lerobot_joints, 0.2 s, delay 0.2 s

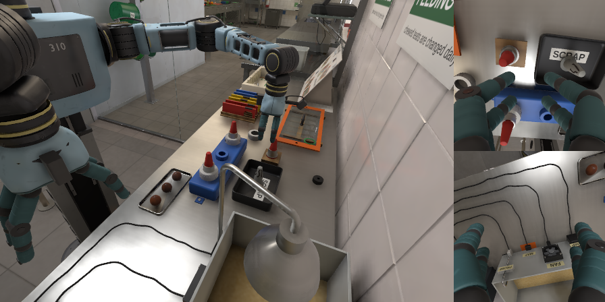R joints 104 34 -90 88 -79 98 144, 507 -140 244, 0 0 -100, 0 100 0, 112, tips 19 -66 131, 19 66 131, -19 66 131, -19 -66 131. L joints 99 56 -103 73 97 -86 128, 547 390 145, 0 -1 -100, 36 -93 1, 36, tips 19 26 131, 19 -26 131, -19 -25 131, -19 25 131. Torso joints 731. Camera 797 -175 515, -47 65 -60, 79 61 5
{"right_j1.pos": 103.6, "right_j2.pos": 34.4, "right_j3.pos": -89.8, "right_j4.pos": 87.6, "right_j5.pos": -79.1, "right_j6.pos": 98.3, "right_j7.pos": 144.0, "right_grip.pos": 100, "right_thumb_x.pos": 18.6, "right_thumb_y.pos": -65.9, "right_thumb_z.pos": 131.2, "right_index_x.pos": 18.6, "right_index_y.pos": 65.7, "right_index_z.pos": 131.2, "right_middle_x.pos": -18.6, "right_middle_y.pos": 65.7, "right_middle_z.pos": 131.2, "right_ring_x.pos": -18.6, "right_ring_y.pos": -65.7, "right_ring_z.pos": 131.2, "left_j1.pos": 99.1, "left_j2.pos": 56.1, "left_j3.pos": -102.6, "left_j4.pos": 73.0, "left_j5.pos": 96.6, "left_j6.pos": -86.5, "left_j7.pos": 127.6, "left_grip.pos": 32, "left_thumb_x.pos": 18.6, "left_thumb_y.pos": 26.2, "left_thumb_z.pos": 130.6, "left_index_x.pos": 18.6, "left_index_y.pos": -25.8, "left_index_z.pos": 130.9, "left_middle_x.pos": -18.6, "left_middle_y.pos": -25.4, "left_middle_z.pos": 131.0, "left_ring_x.pos": -18.6, "left_ring_y.pos": 25.1, "left_ring_z.pos": 131.2, "t1.pos": 731.5}

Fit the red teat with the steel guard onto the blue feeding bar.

{"right_j1.pos": 103.6, "right_j2.pos": 34.4, "right_j3.pos": -89.8, "right_j4.pos": 87.5, "right_j5.pos": -79.1, "right_j6.pos": 98.2, "right_j7.pos": 144.0, "right_grip.pos": 100, "right_thumb_x.pos": 18.6, "right_thumb_y.pos": -65.8, "right_thumb_z.pos": 131.2, "right_index_x.pos": 18.6, "right_index_y.pos": 65.7, "right_index_z.pos": 131.2, "right_middle_x.pos": -18.6, "right_middle_y.pos": 65.7, "right_middle_z.pos": 131.2, "right_ring_x.pos": -18.6, "right_ring_y.pos": -65.7, "right_ring_z.pos": 131.2, "left_j1.pos": 94.2, "left_j2.pos": 58.9, "left_j3.pos": -104.1, "left_j4.pos": 69.7, "left_j5.pos": 95.4, "left_j6.pos": -81.1, "left_j7.pos": 121.1, "left_grip.pos": 32, "left_thumb_x.pos": 18.6, "left_thumb_y.pos": 26.0, "left_thumb_z.pos": 130.6, "left_index_x.pos": 18.6, "left_index_y.pos": -25.9, "left_index_z.pos": 130.9, "left_middle_x.pos": -18.6, "left_middle_y.pos": -25.1, "left_middle_z.pos": 131.2, "left_ring_x.pos": -18.6, "left_ring_y.pos": 24.9, "left_ring_z.pos": 131.2, "t1.pos": 731.6}
